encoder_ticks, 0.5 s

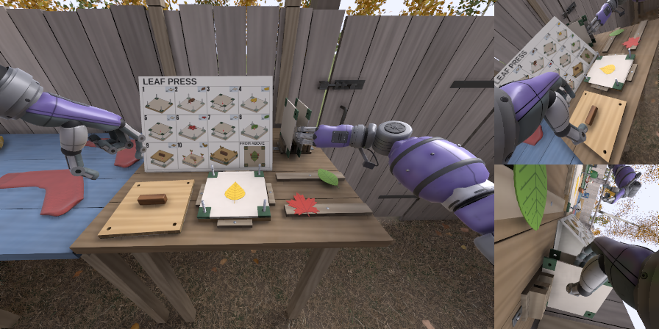R joints 99 44 -49 63 -46 53 37, 731 -203 85, 88 36 -31, -34 93 14, 41, tips 15 19 124, 21 75 125, 4 75 125, -12 75 122. L joints 118 73 -52 118 95 -82 12, 472 247 152, 0 0 -100, -83 56 0, 42, tips 15 -8 117, 15 -86 119, 6 -44 74, -10 -40 66. Torso joints 276. Base. Head 0 35. Camera 213 0 335, 82 0 -57, 0 -100 0
3171,2549,1492,2763,1523,2653,2468,41,15,19,124,21,75,125,4,75,125,-12,75,122,3390,2883,1460,3396,3134,1117,2186,42,15,-8,117,15,-86,119,6,-44,74,-10,-40,66,276,0,0,2048,2047,2446

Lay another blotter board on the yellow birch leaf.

3170,2551,1492,2766,1523,2651,2469,0,19,57,115,22,56,122,4,66,125,-12,66,122,3390,2883,1460,3396,3135,1117,2186,42,15,-8,117,15,-86,119,6,-44,74,-10,-40,66,276,0,0,2048,2048,2446
